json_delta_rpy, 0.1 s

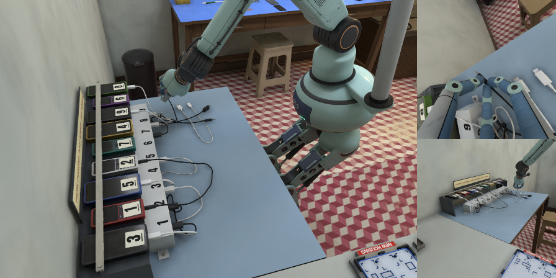R 576 -22 58, 35 -58 -73, -37 63 -68, 6, tips 0 -14 148, 8 6 147, -8 6 147. Base. Camera 659 923 672, -18 -73 -66, -97 25 0

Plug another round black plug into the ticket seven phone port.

{"arm": {"position": {"x": -5.9, "y": 4.4, "z": 10.7}, "rotation": {"roll": -1.0, "pitch": -0.9, "yaw": 3.3}, "grip": 0.00}}
